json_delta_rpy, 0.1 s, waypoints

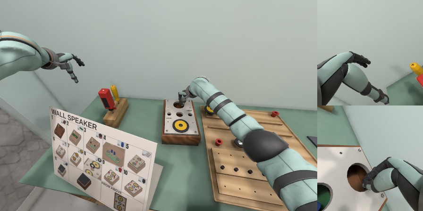R 718 -31 83, 0 1 -100, 87 50 1, 0, tips 13 33 105, 18 41 105, 4 34 101. L 609 438 317, 37 7 -93, -91 -18 -38, 81, tips 13 8 104, 18 -86 105, 3 -87 105. Base. Head 9 29. Camera 204 17 523, 73 13 -67, 15 -99 -3

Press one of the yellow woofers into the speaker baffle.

{"right": {"position": {"x": 12.4, "y": -14.1, "z": -3.4}, "rotation": {"roll": -1.0, "pitch": 0.5, "yaw": -0.1}, "grip": 0.01, "thumb": {"thumb_x": -0.4, "thumb_y": 5.4, "thumb_z": -1.6}, "index": {"index_x": -0.5, "index_y": -2.3, "index_z": -0.3}, "middle": {"middle_x": -0.1, "middle_y": 5.8, "middle_z": 3.4}}, "left": {"position": {"x": 1.9, "y": -0.9, "z": -0.7}, "rotation": {"roll": 0.1, "pitch": 0.4, "yaw": -0.3}, "thumb": {"thumb_x": 0.1, "thumb_y": 0.0, "thumb_z": 0.0}, "index": {"index_x": 0.0, "index_y": -0.2, "index_z": -0.1}, "middle": {"middle_x": 0.1, "middle_y": 0.5, "middle_z": -0.2}}, "head": {"pan": -0.3, "tilt": 0.2}}
